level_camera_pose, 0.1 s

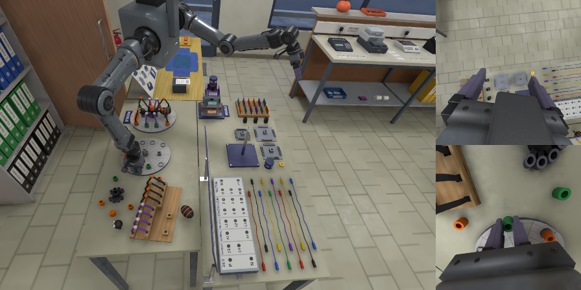R -356 1082 770, -1 100 0, -100 -1 8, 22. L 490 613 1147, 50 87 -6, -21 5 -98, 94. Base. Camera 1133, 6 73 68, 100 -8 0
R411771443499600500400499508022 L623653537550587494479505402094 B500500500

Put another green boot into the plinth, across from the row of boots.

R414766451499600500400499508000
